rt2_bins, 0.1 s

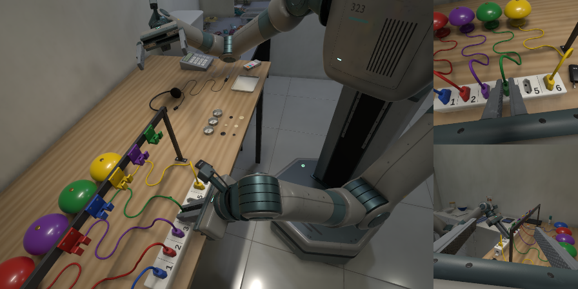R 510 -407 301, 46 89 -7, 88 -46 -14, 128. L 699 -70 63, 41 -61 -68, -83 -55 0, 13. Camera 742 229 596, -34 -59 -73, -79 60 -12

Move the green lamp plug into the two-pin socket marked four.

0 128 128 128 128 128 128 0 128 128 128 127 128 128 254
